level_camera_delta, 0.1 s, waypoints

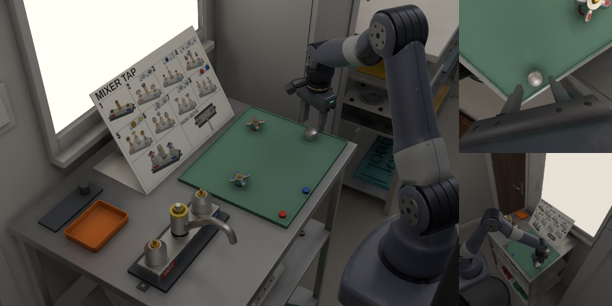R 247 1005 1299, -1 100 0, -60 0 80, 54. Base. Camera 1917, 1 65 76, 100 -1 0

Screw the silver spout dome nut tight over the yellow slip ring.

R500500499500502500500 B501500500
